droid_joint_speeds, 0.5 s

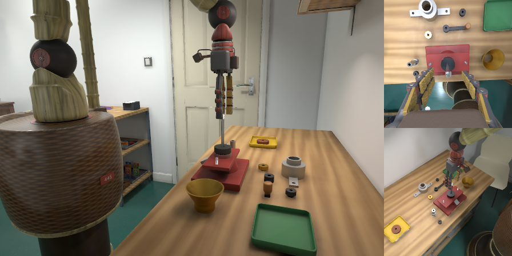R joints -21 7 33 95 0 45 17, 525 194 222, 0 0 -100, 7 -100 0, 69. Torso joints 263. Base. Camera 755 -520 346, -42 88 -23, 91 42 -3

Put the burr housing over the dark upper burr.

[0.00, 0.23, -0.11, -0.29, 0.00, 0.16, 0.00, 0.54, 0.000, 0.000, 0.000, 0.000]
